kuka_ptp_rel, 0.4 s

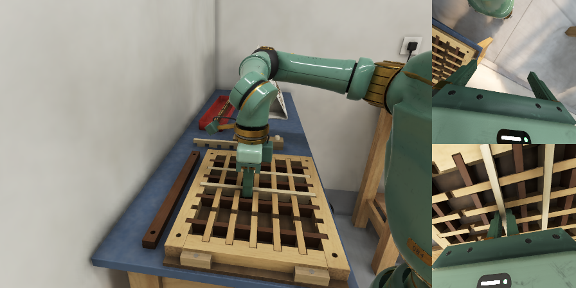R joints 113 39 -97 112 -118 103 60, 489 -148 26, 0 0 -100, -34 -94 0, 11. L joints 130 52 -72 127 -107 140 -149, 356 207 221, 0 0 -100, 0 100 0, 110. Torso joints 194. Base. Camera 644 323 361, -16 -89 -42, -98 17 0

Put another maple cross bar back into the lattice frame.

R: PTP_REL {A1 -0.43, A2 -0.08, A3 -0.15, A4 -0.09, A5 -0.22, A6 -0.32, A7 0.13}
R: GRIP(24.1)
